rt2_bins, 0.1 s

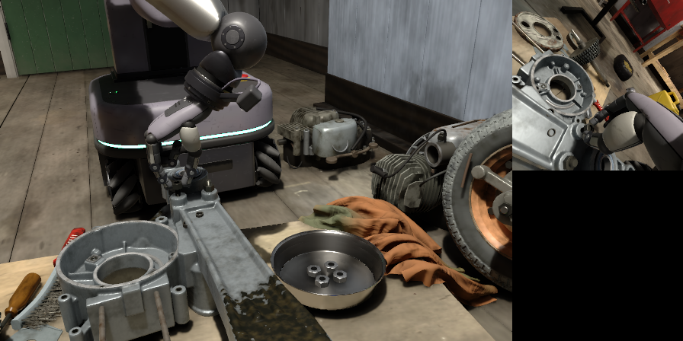R 534 -99 218, 0 0 -100, -17 -99 0, 4, tips 13 27 104, 13 50 106, 5 37 62, -8 33 55. Camera 1096 -178 465, -87 30 -39, 34 94 -4

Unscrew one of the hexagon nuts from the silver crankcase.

0 128 128 128 128 129 169 255 128 128 128 128 128 128 128 128 128 128 128 128
